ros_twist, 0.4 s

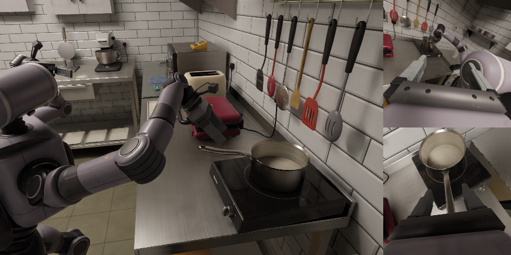R 496 -473 217, 36 -58 -74, -85 -53 0, 68. L 248 79 374, 23 -97 -7, -94 -24 24, 94. Camera -76 -870 587, 66 60 -45, 67 -74 -2

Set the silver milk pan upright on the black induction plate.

right_twist: {linear: {x: -0.001, y: 0.004, z: 0.002}, angular: {x: 0.00, y: 0.00, z: 0.00}}
right_gripper: {position: 0.068}
left_twist: {linear: {x: 0.000, y: 0.000, z: 0.000}, angular: {x: 0.00, y: 0.00, z: 0.00}}
left_gripper: {position: 0.094}
